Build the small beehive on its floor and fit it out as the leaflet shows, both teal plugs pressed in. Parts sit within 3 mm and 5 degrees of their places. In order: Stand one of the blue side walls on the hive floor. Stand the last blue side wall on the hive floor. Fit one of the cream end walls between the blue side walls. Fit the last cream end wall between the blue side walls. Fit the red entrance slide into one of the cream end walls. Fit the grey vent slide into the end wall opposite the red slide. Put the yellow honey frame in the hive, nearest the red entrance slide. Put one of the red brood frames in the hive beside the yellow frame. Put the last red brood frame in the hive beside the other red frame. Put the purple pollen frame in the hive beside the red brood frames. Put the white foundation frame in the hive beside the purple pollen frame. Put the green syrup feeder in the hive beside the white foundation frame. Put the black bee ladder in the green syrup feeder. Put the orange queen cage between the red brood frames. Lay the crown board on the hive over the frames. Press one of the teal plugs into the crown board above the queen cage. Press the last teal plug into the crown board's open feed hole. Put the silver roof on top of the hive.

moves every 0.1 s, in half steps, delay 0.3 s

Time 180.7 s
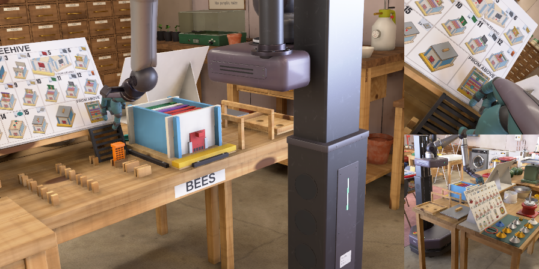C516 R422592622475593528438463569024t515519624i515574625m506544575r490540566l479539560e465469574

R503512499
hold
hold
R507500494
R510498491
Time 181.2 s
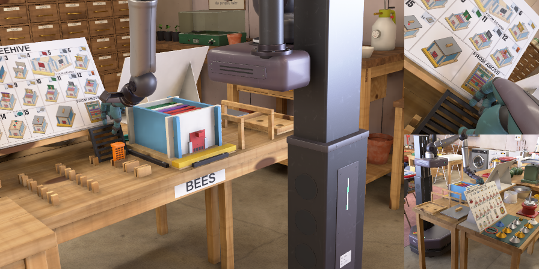C516 R421595623475593528438463569025t515519624i515574625m506544575r490540566l479539560e463472575

R513498488
R516496487i500498500
R516496485
R517496483i500497500
R518496481
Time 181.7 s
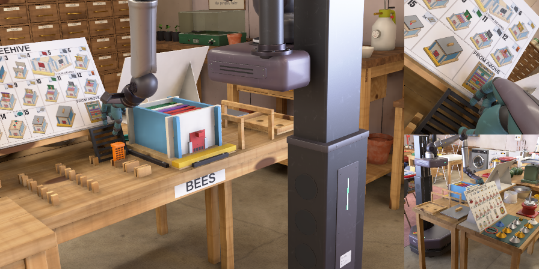C516 R423595621475593528438463569025t515519624i515576625m506544575r490540566l479539560e463472574

R518498481i500497500
R517498483i500497500
R516500485i500496500
R512500490
hold
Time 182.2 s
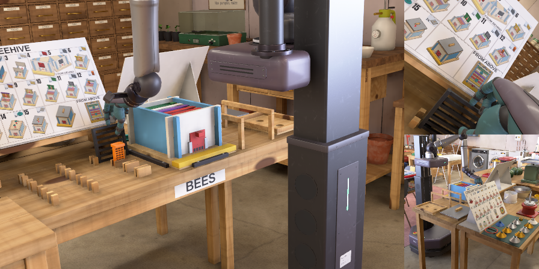C516 R425594618475593528439463569025t515519624i515575625m506544575r490540566l479539560e464471572

hold
hold
hold
R505500498
R506496496
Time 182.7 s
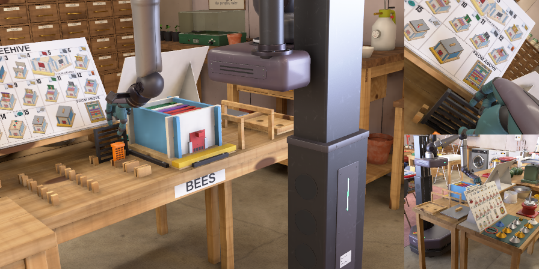C516 R427594616475593528439462569024t515519624i515574625m506544575r490540566l479539560e464470571

R505492498
R502486501497500497500i500499500
R495482507489500489500
R487482512479500482500i500501500
R480482518471500474500
R477482521468500471500i500501500
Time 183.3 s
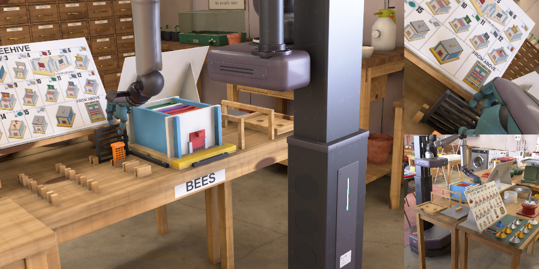C516 R427593616477594526438465570024t515519624i515573625m506543575r490540566l479539560e465468572

R480482520469500474500i500501500
R482484515472498477500
R488488510478498483500
R493492506485498488500
hold
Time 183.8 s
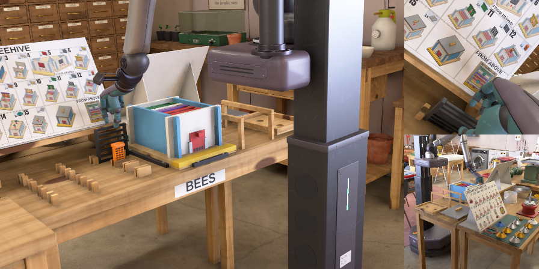C516 R423590619495600506434492575024t515519624i515574625m506544575r490540566l479539560e471459576

hold
R502498501
hold
hold
R502508501501502503500t500505500i500495500
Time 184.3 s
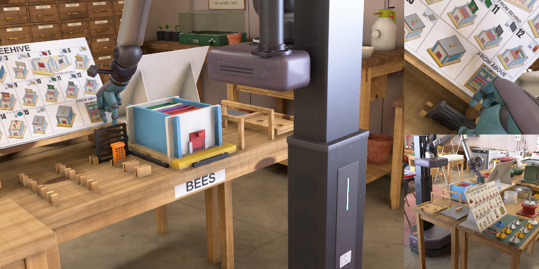C516 R422589620500600500433500574025t515519624i515574625m506544575r490540566l479539560e471458576

R502516501
R504522500t500505500i500495500
R504520500t500504500i500495500
R504514500t500504500i500495500
Rt500504500i500494500
Rt500504500i500494500
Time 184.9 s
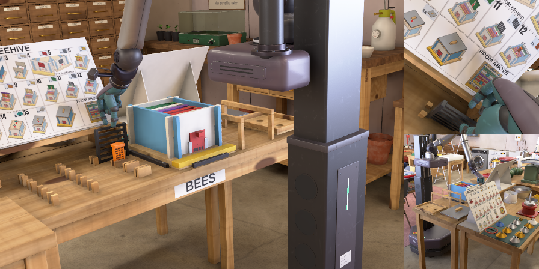C516 R422592620499600500434499575016t515525624i515568626m506544575r490540566l479539560e470460578

Rt500504500i501494500
Rt500504500i501494500
Rt500504500i501494500
Rt499504500i500494500
Rt499505500i500494500
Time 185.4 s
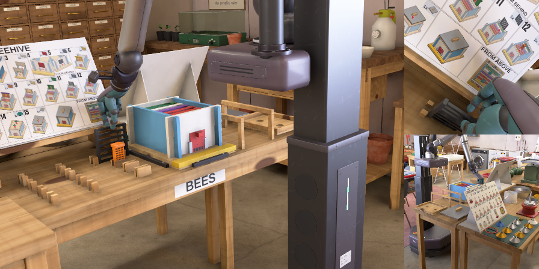C516 R422593620499600500434499575005t515531624i516559626m506544575r490540566l479539560e469461578

Rt500505500i501495499
Rt500501500i500497499
Rt501505498i501494498m500500499r500500499l500500499
Rt501509497i502490497m500500497r500500497l501500497
Rt501512496i502487495
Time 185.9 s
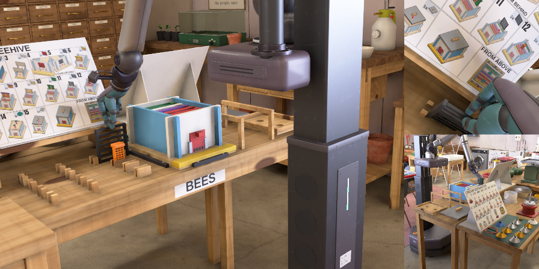C516 R422593620499600500434499575000t515535625i516554626m506544575r490540566l479539560e469461578

Rm500500497r500500497l501500497
Rt502512496m500500497r500500497l501500497
Rm500500497r500500497
R503482499m500500497r500500497l500500498
R503454499i502488496m500500497r500500497l500500498
